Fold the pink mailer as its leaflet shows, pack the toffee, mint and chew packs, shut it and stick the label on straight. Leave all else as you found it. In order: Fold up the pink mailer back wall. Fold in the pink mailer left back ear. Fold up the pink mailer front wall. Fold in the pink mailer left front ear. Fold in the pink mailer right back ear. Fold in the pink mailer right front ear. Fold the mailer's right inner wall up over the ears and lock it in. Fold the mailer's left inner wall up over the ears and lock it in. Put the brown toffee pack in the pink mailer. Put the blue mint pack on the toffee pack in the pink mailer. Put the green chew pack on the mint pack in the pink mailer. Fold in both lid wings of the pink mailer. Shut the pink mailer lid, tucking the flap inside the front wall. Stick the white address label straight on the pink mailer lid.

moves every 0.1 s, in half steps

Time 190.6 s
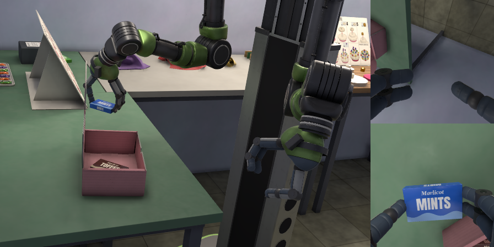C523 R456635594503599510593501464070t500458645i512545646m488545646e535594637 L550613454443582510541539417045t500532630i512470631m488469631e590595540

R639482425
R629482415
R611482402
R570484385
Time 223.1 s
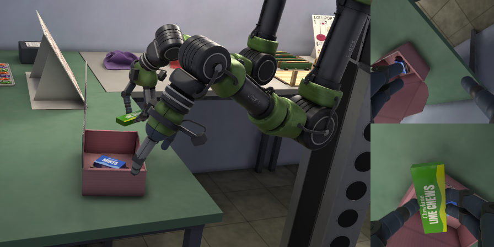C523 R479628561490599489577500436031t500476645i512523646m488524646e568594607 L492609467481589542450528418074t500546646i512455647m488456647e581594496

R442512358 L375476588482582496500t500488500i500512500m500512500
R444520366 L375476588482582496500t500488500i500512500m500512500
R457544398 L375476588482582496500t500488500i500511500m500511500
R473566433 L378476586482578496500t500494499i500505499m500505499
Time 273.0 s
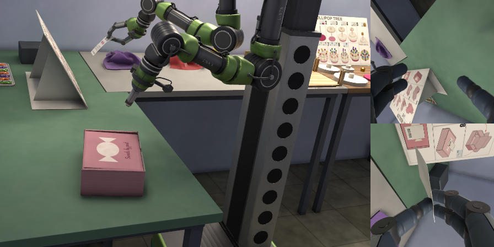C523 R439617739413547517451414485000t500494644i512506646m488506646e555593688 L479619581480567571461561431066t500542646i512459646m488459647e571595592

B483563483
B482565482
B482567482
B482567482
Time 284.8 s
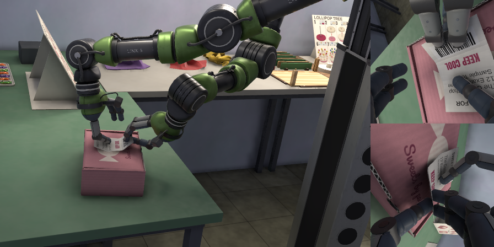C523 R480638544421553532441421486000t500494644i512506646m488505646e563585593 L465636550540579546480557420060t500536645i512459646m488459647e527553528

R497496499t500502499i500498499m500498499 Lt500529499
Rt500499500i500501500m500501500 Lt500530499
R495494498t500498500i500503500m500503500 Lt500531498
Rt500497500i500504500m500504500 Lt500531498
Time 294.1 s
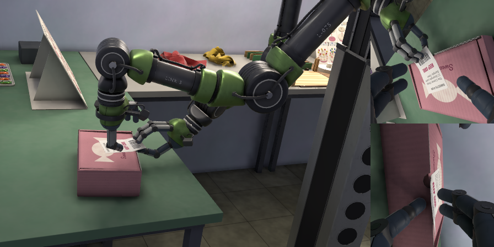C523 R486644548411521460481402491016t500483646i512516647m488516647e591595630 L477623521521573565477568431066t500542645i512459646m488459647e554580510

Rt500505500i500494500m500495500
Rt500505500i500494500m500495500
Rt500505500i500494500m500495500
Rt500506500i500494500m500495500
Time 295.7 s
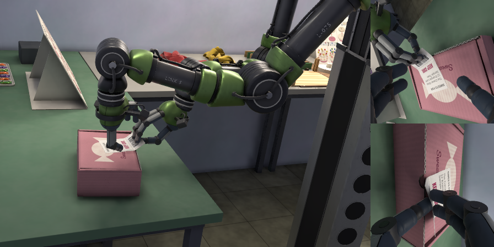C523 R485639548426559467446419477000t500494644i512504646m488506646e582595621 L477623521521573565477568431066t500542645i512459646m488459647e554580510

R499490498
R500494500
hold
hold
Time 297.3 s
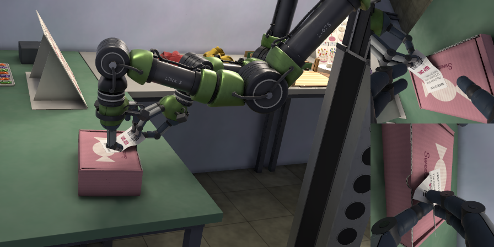C523 R484635547424555466450416478000t500494644i512501645m488506646e582595621 L477623521521573565477568431066t500542645i512459646m488459647e554580510

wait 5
R501496502501500497500 L497504504t500495500i500505500m500505500
R500496500502500495500 L494508506497500499500
R498494501501500493500 L490510507t500495500i500505500m500505500
R497496499502498492500 L490512507495500498500t500495500i500505500m500505500
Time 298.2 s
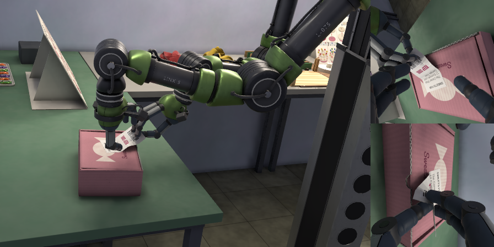C523 R484634547425557466448418477000t500495644i512501645m488505645e581595620 L476625521522574564477568430057t500538645i512463647m488463647e553580510

L490512507t500495500i500505500m500505500
L490510507495500498500t500495500i500505500m500505500
R501498502 L490510507t500495500i500505500m500505500
L490510507496500497500t500495500i500505500m500505500
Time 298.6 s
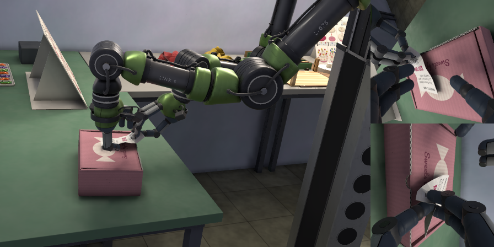C523 R484634547427559466446419476000t500495644i512502645m488504645e580594619 L474627522523575562478566428046t500532646i512469647m488469647e551578511

L490512507496500497500t500495500i500505500m500505500
L490512507t500495500i500505500m500505500
L490512507496500500500t500495500i500505500m500506500
L490510507495500498500t500495500i500505500m500505500
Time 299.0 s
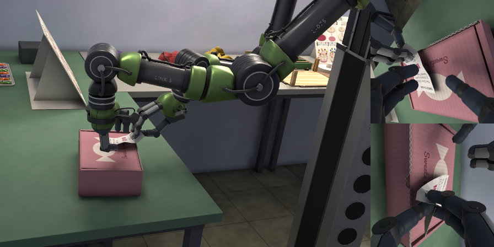C523 R484634547427559466446419476000t500495644i512502645m488504645e580594619 L472629523524576561479565427036t500527646i512474647m488474647e549577511

L490510507t500495500i500505500m500505500
L490512507495500498500t500495500i500505500m500505500
L490512507t500495500i500505500m500505500
L489512508496500497500t500495500i500505500m500506500
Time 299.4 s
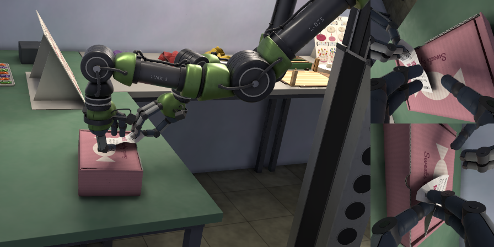C523 R484634547427559466446419476000t500495644i512502645m488504645e580594619 L470631524524577559479564426024t500521646i512479647m488480647e547575512

L490510507496500497500t500495500i500505500m500506500
L490512507t500495500i500505500m500506500
L490510507496500500500t500495500i500505500m500506500
L490510507496500500500t500495500i500505500m500506500
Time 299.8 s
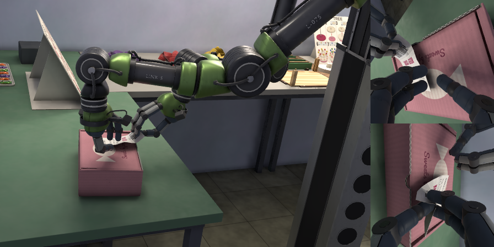C523 R484634547427559466446419476000t500495644i512502645m488504645e580594619 L468633525526578557480562424010t500514646i512486647m488488647e544573513

Lt500495500i500505500m500506500
Lt500495500i500505500m500506500
Lt500495500i500505500m500505500
Ri500492496 Lt500496500i500505500
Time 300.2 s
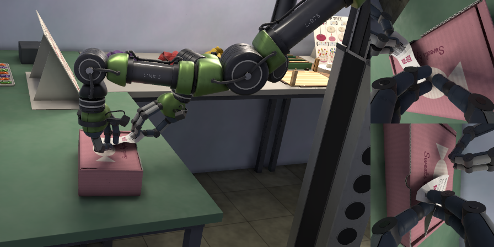C523 R484634547427559466446419476000t500495644i512502645m488504645e580594619 L467634526526579556480561424000t500508646i512492647m488494647e543572513

Lt500498499i500502499m500503499
Lt500493497i500506498m500506497
Lt500488494i500508496m500509495
R502496499502502504500 L498498501t500486493i500510495m500511494
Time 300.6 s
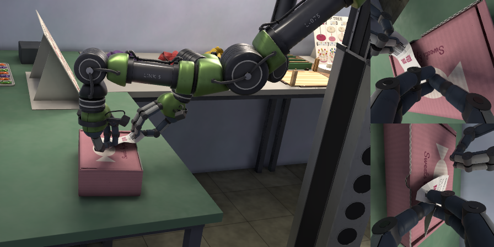C523 R484634547427559466446419476000t500495644i512502645m488504645e580594619 L467634526526579556480561424000t500504644i512496646m488497646e543572513

R499492498504506512500 L492498498497496504500t500494497i500504498m500505497
R495490496507510517500 L481496494496494509500t500500501i500500501m500501500
R493488495510512522500 L472494490494490514500t500500501
R492486493511514524500 L462494489494488519500t500500499
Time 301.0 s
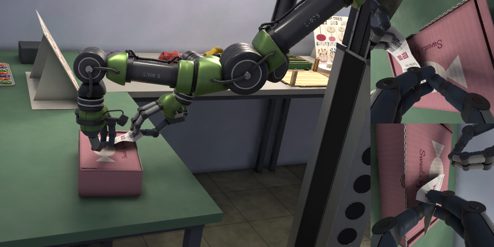C523 R483633547421554472452416475000t500495644i512502645m488504645e580594619 L464634525521581555480559422000t500504645i512495646m488496646e543572513

R492486493511514524500 L456494490495486521500t500500499i500500499m500501499
R492484493510510522500 L453496493493486522500i500501499
R492486493509504520500 L453498498493486520500t500498499i500501499m500502499
R492488493510498519500 L455498501494488519500t500497500
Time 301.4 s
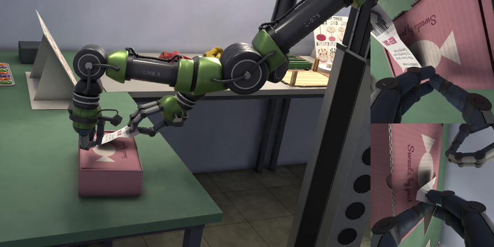C523 R481631546413545479461412473000t500495644i512502645m488504645e580594617 L456634523507584554480554418000t500505644i512495646m488496646e542572513

R491488491509494518500 L461500503495488516500
R489488492509492518500 L470500503496490514500
R489488492511492517500 L479500502496492509500t500498499
R491490491510492515500 L487498500497496506500t500499499i500501500
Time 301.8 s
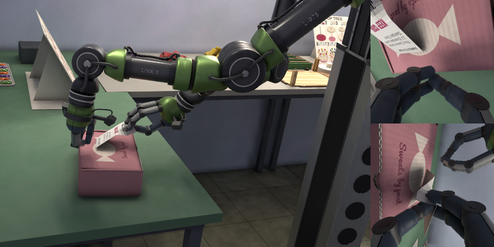C523 R478629544410537479471410467000t500495644i512502645m488504645e580594617 L450634524497586552480550416000t500504645i512495646m488496646e541571514

R490492490510494515500 L494498501
R488494490509494513500
R485494490509494513500 Lt500498499i500502499
R486496491507494510500
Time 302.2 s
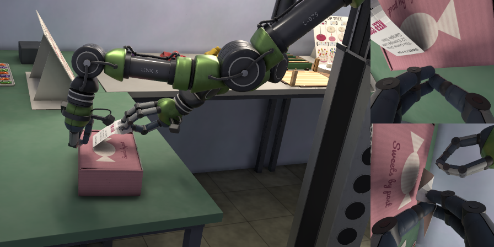C523 R477628543408532477479410461000t500495644i512502645m488504645e579594615 L449634524496586551480549415000t500504645i512495646m488496646e541571514

R490498494505496504500
R495500498504498500500
Rt500510496i500491496
hold
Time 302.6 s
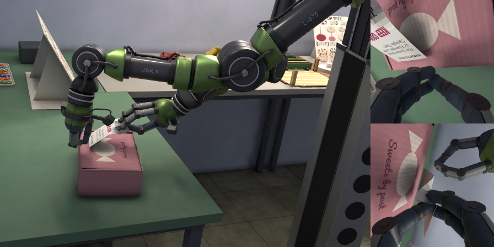C523 R475628542408530476482411457000t500495644i512502645m488504645e578594614 L449634524496586551480549415000t500504645i512495646m488496646e541571514

R501500502499500498500
hold
hold
R500502500499496498500
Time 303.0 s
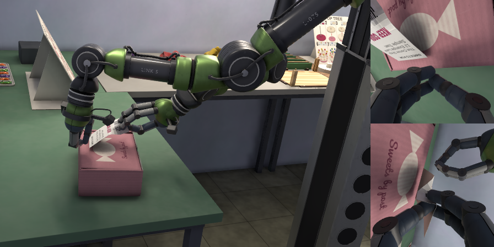C523 R475628542408531476481411458000t500496644i512502646m488504645e578594614 L449634524496586551480549415000t500504645i512495646m488496646e541571514

R498506501501494497500
R497510504502494495500
R497514504502496492500
R501514502505498484500
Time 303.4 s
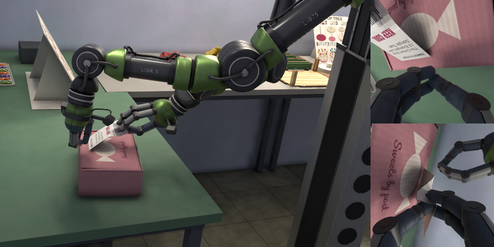C523 R474629542410534474480412457000t500496644i512502646m488504645e577594614 L449634524496586551480549415000t500504645i512495646m488496646e541571514

R505514502506498477500
R507512501505500472500
R505512502507500471500
R504514500507500471500
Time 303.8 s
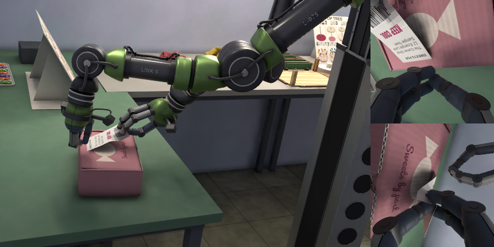C523 R475632542415547475468417454000t500496644i512502646m488504645e575593612 L449634524496586551480549415000t500504645i512495646m488496646e541571514

R503514501506500474500
R503510501
hold
hold
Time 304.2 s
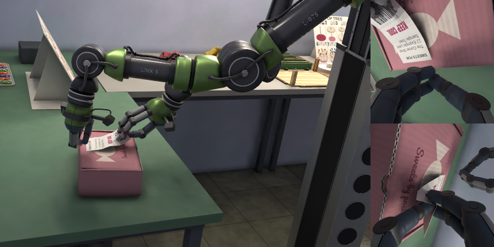C523 R475635542421557476459423451000t500496644i512502646m488504645e572592609 L449634524496586551480549415000t500504645i512495646m488496646e541571514

hold
R503498501 L509500525501504493500
R504498500 L515502549501508486500
R505498502 L521502568502512478500
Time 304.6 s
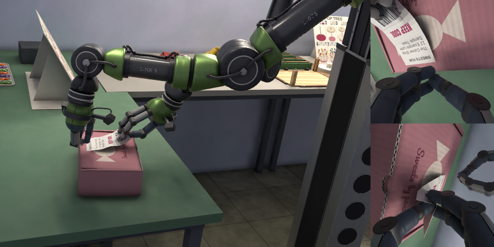C523 R475635542421557476459423451000t500496644i512502646m488504645e572592609 L450635527499586551480550416000t500504645i512495646m488496646e540570515

R507498501 L524502574501514477500
L526508565
L524514553500506491500
L520520533
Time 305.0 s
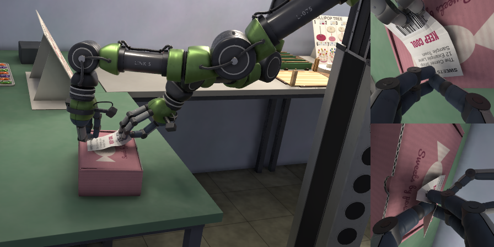C523 R476635542421557476459423451000t500496644i512502646m488504645e572592610 L454636538511585551481553417000t500504645i512495646m488496646e537566520

L513522516
L506522506
L504520503
L501516502
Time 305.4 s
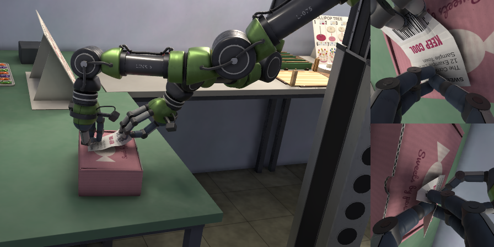C523 R476634542421557476459423451000t500496644i512502646m488504645e572592609 L455640540512585551481553417000t500504645i512495646m488496646e537566521

L503512501
L503508501
L503508501t500497499i500504499m500505498
Lt500492496i500508496m500509496
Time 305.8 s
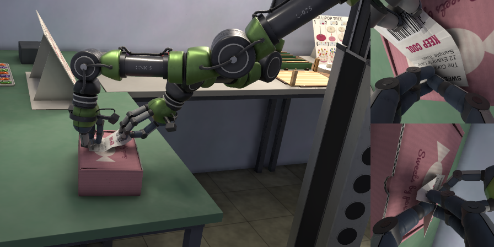C523 R476635542421557476459423451000t500495644i512502646m488504645e572592609 L455641540512585552481553417000t500502643i512495646m488495646e536566521

Lt500488494i500512495m500513494
Rt500510495i500490495m500491496 Lt500489494m500514494
Lt500494497i500507497m500511496
Lt500498499i500504498m500507498
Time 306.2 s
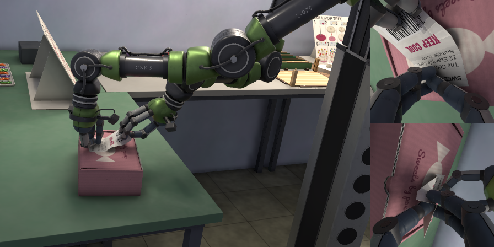C523 R476635542421557476459423451000t500495644i512502646m488504645e572592609 L455641540512585552480553418000t500501643i512495646m488496646e536566521

Lt500499500i500502499m500506499
Rt500505497i500495497m500495498
Rt500500501i500500501m500499500
Rt500498500i500502500m500502500
Rt500497500i500503500m500503500
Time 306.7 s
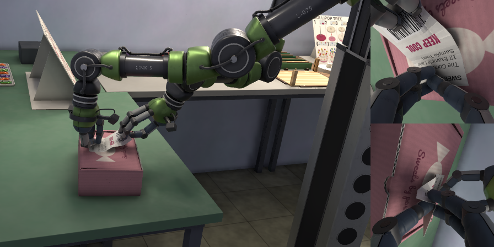C523 R476634542421557476459423451000t500494645i512503646m488505645e572592609 L455641540511585552480553418000t500501643i512495646m488496647e536565521

R501500502t500496499i500504499m500504499
Rt500491500i500511500m500509500
Rt500485500i500517500m500512501
Rt500484501i500513501
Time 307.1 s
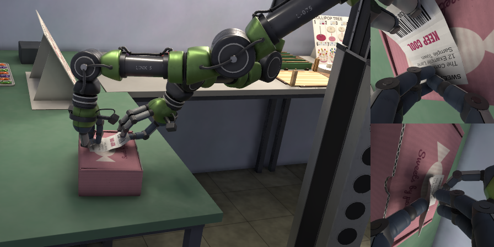C523 R476634542421557476459423451016t500482644i512515646m488515645e572592609 L455641540511585552480553417000t500501644i512495646m488496647e536565521

Rt500487501
Rt500491501m500503501
hold
Rt500498500
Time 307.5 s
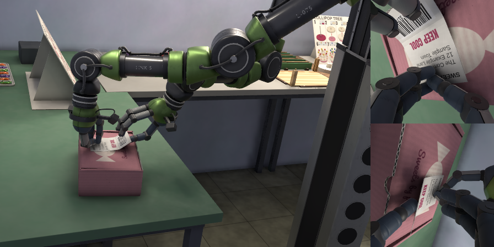C523 R476635542421557476459423451031t500472645i512520647m488519646e572592609 L454641540511585552480553418000t500501644i512495646m488496647e536565521

Rt500501500m500501500
Rt500503500
Rt500504500
Rt500504500
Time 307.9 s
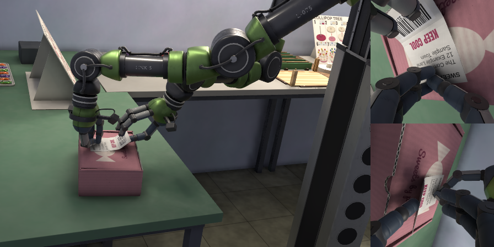C523 R476635542421557476459423451028t500474645i512520647m488520646e572592610 L454641540511585552480553417000t500501644i512495646m488496647e536565521

Rt500504500
R501498497t500504500
R502498495t500504500
R500498491
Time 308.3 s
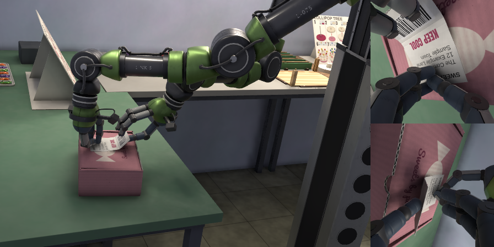C523 R476634542421557476459423451025t500478646i512520647m488520646e572592609 L454641540511585552480553417000t500501644i512495646m488496647e536565521

R502500490t500503500
R502500490
R502500490
hold
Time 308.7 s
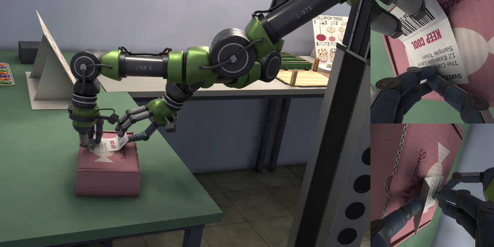C523 R476634541421557476459423451024t500478646i512520647m488520646e571592609 L454641540511585552480553417000t500502644i512495646m488496647e536565521

hold
Rt500503499
hold
hold
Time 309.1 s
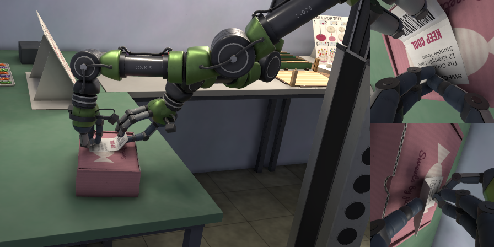C523 R476635540421557476459423451024t500479646i512520647m488520646e571592608 L454641540511585552480553417000t500502644i512495646m488496647e536565521

Rt500502499 L505498502
L506490503
Rt500501499 L505480502
L506470499t500499500i500502499m500502498
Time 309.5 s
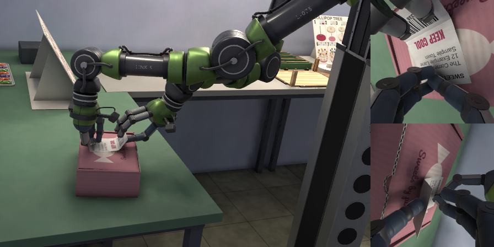C523 R475635540421557476459423451022t500480645i512520647m488520646e571592608 L455640540512585551481553417000t500503644i512495646m488497647e537566521

Rt500499500 L512470480499500498500
L519476463498500496500
L524482448497500495500t500497499i500503499m500504498
Rt500499500 L526486443495500496500t500496498i500504499m500505498
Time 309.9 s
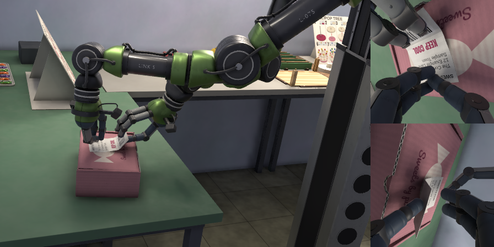C523 R476635540421557476459423451023t500480645i512520647m488520646e571592608 L457636534513585550482552417000t500502644i512495646m488496647e539569519

L535492443495498496500t500496498
L543498445496498493500t500500499i500501499m500502499
Rt500499501 L549502447496496493500t500501501i500500499m500501500
L551506448497494495500m500501499
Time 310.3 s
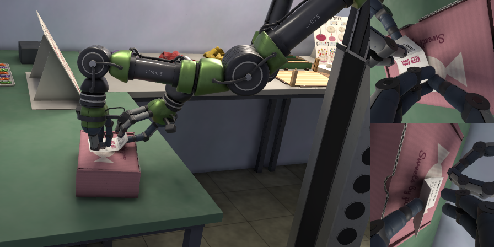C523 R476635540421557476459423451024t500479645i512520647m488520646e571592608 L464636524515586549485551415000t500503645i512495646m488496647e544573516

Rt500499501 L553506447497494495500t500499500i500501500m500502499
L550508449497494495500t500500499m500501499
L537514460
L525524475
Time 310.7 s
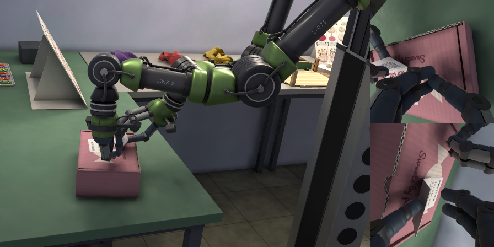C523 R476635540421557476459423451024t500478646i512520647m488520646e571592608 L471638516516586548489550414000t500504644i512495646m488496646e551578513

L512526489t500499500i500502499m500502499
L507528496
L503524501
L501520502
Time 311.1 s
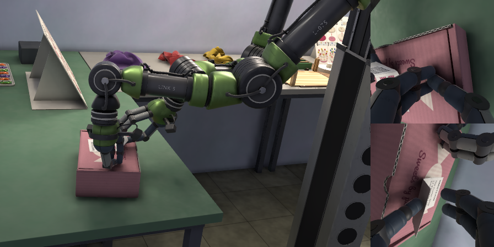C523 R476635540421557476459423451024t500478646i512520647m488520646e571592608 L472641515516586548489550414000t500502644i512495646m488496646e551578512

L502518504t500499499i500503498m500506498
Rt500500499 L502518504
Lt500499500i500504499
Lt500498500
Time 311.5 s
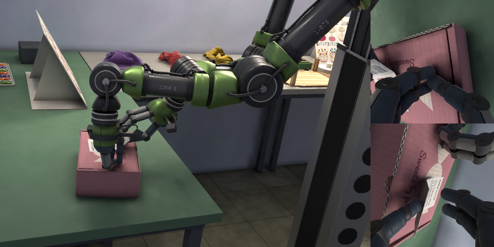C523 R476634540421557476459423451024t500479645i512520647m488520646e571592608 L472642515515586548488550414000t500501643i512495646m488495646e551578512

hold
hold
hold
R502498499t500500501
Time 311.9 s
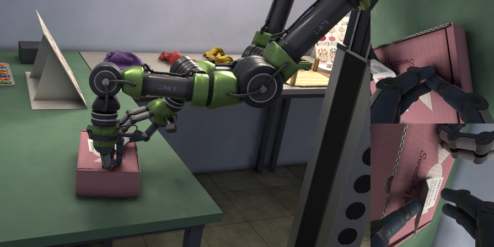C523 R476634540421557476459423451024t500478645i512520647m488520646e571592608 L472642515515586549488550414000t500501643i512495647m488494646e551578512

R501498497
R502500495
R502500495
R502500492
